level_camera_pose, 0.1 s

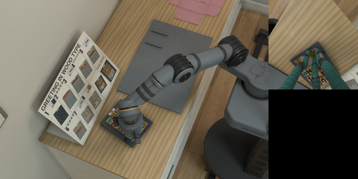R -105 1609 619, 0 100 0, -50 0 -87, 23. Base. Camera 1644, -6 88 47, 100 6 0
R474902405500600500450500413023 B500500500

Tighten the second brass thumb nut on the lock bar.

R474902405500600500414500448022
